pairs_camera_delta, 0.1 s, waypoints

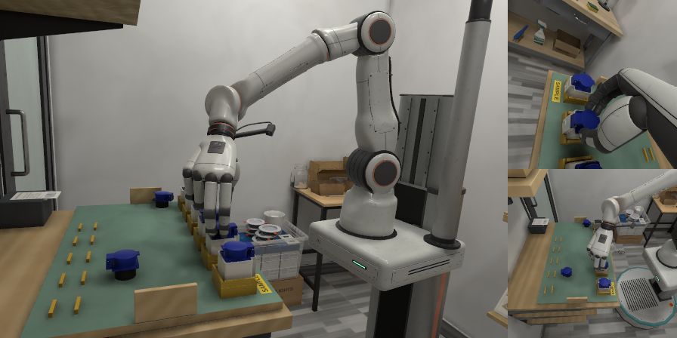R -72 119 772, -5 98 18, -10 17 -98, 37, tips 21 37 176, 34 95 178, 9 95 178, -14 61 79, -31 60 72. Base. Camera 380, 5 -98 -19

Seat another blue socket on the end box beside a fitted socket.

position x=+2 y=+2 z=+1 rotation rx=+0.1 ry=+0.0 rz=-0.1 grip=-15 thumb thumb_x=+2 thumb_y=+16 thumb_z=-4 index index_x=-1 index_y=-8 index_z=-2 middle middle_x=-1 middle_y=-8 middle_z=-3 ring ring_x=-1 ring_y=+0 ring_z=+0 little little_x=+1 little_y=-1 little_z=+1 | base forward=+0 left=+0 turn_left=+0.0
